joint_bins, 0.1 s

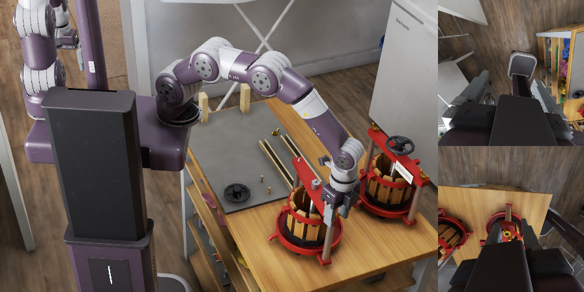R joints 117 45 27 59 0 48 22, -168 -636 234, 0 0 -100, -65 76 -1, 44. L joints 8 11 10 128 0 31 -8, 345 225 340, 0 0 -100, 0 -100 0, 94. Torso joints 862. Base. Camera -1302 -404 1408, 77 6 -64, 8 -100 1

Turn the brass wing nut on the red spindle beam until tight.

131 124 131 132 129 124 116 118 128 128 128 128 128 128 128 255 128 128 128 128
